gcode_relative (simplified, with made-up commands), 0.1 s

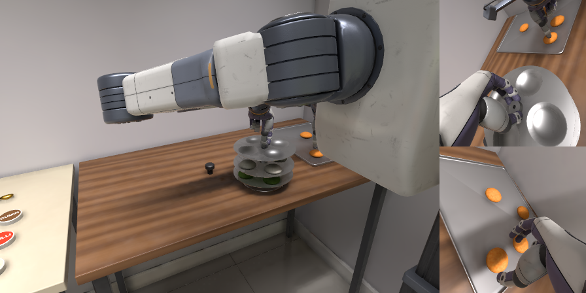R 477 -271 70, 0 -1 -100, 49 -87 1, 66, tips 15 6 125, 24 87 125, 6 87 125, -10 40 66, -21 39 59. L 429 10 142, 2 1 -100, -74 67 0, 16, tips 15 -32 124, 24 -62 125, 6 -64 125, -10 -43 56, -22 -42 51. Base. Camera -208 463 484, 83 -38 -42, -43 -90 -3

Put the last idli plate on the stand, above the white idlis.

T1 G91 G1 X0.0 Y0.0 Z0.0 A0.0 B0.0 C0.0 S66.2
T2 G91 G1 X0.2 Y0.1 Z-5.1 A0.0 B0.0 C0.0 S1.0
